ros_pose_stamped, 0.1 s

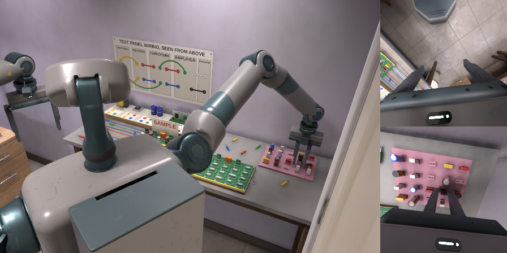R 85 -881 35, 0 0 -100, -90 -44 0, 31. L 623 28 254, 0 0 -100, 0 100 0, 128. Base. Camera -440 150 837, 68 -53 -51, -61 -80 2
right_pose: {position: {x: 0.0850, y: -0.8813, z: 0.0347}, orientation: {x: 0.849, y: -0.529, z: -0.001, w: 0.001}}
right_gripper: {position: 0.0306}
left_pose: {position: {x: 0.6234, y: 0.0283, z: 0.2539}, orientation: {x: 0.000, y: -1.000, z: -0.001, w: 0.001}}
left_gripper: {position: 0.1280}
base: {forward: 0.0000, left: 0.0000, turn_left: 0.000}

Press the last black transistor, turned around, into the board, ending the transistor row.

right_pose: {position: {x: 0.0849, y: -0.8825, z: 0.0345}, orientation: {x: 0.849, y: -0.529, z: -0.001, w: 0.001}}
right_gripper: {position: 0.0000}
left_pose: {position: {x: 0.6234, y: 0.0281, z: 0.2538}, orientation: {x: 0.000, y: -1.000, z: -0.001, w: 0.002}}
